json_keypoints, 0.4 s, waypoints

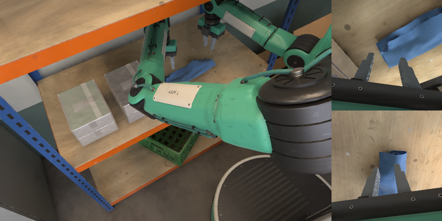R 690 -71 696, 3 2 -100, -97 -26 -3, 28. L 692 151 682, -10 -4 -99, -59 -80 9, 48. Camera 5 480 1412, 54 -23 -81, -49 -87 -7
{"right": {"points": [687.4, -73.6, 816.1, 713.5, -65.0, 696.9, 667.4, -77.2, 695.4]}, "left": {"points": [703.4, 155.0, 801.2, 671.8, 123.6, 684.7, 711.7, 177.8, 678.9]}}

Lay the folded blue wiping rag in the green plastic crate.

{"right": {"points": [642.0, -71.5, 838.0, 673.6, -59.3, 720.5, 633.7, -85.3, 716.8]}, "left": {"points": [670.5, 138.5, 816.9, 651.8, 101.5, 698.2, 683.1, 170.2, 695.8]}}
